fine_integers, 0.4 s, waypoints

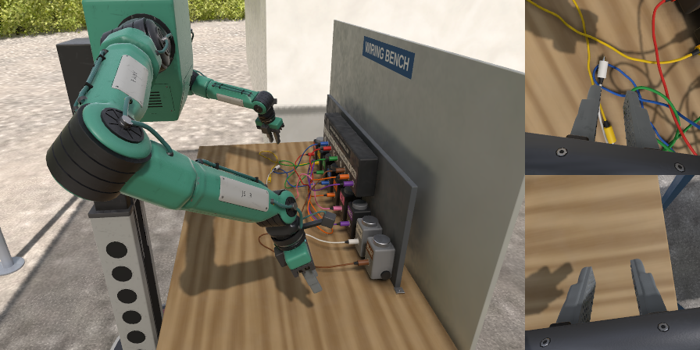R 430 -453 174, 42 0 -91, 0 -100 0, 36. L 434 454 165, 26 34 -90, 79 -61 -1, 23. Base. Camera 280 -1105 755, 6 90 -44, 100 -7 -2
43042,-45275,17421,30662,82,6741,3620,43426,45390,16459,-25873,-12730,-5787,2349,0,0,0

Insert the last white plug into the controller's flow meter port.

43036,-45292,17424,30660,81,6742,3620,43431,48150,5471,-25665,-13109,-5724,2349,13,7,4
